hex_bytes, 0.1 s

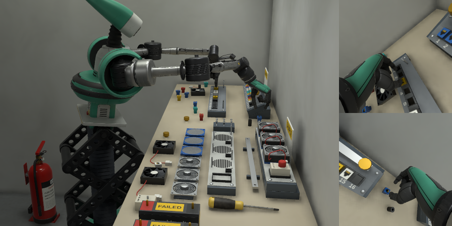R 417 568 1841, 0 100 1, 100 0 -8, 17, tips 15 24 125, 15 69 125, 6 44 74, -10 40 66, -21 39 59. L 264 583 2339, 0 100 -1, -12 -1 -99, 18, tips 15 -23 124, 15 -69 125, 7 -44 74, -10 -40 66, -21 -39 60. Base. Camera 1509, 0 31 95, 100 1 0

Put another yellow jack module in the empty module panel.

800800800800800800D278008008008008008008008008008008008008008008007B68C87CB800800800C93800800800800800800800800800800800800800800800800800800
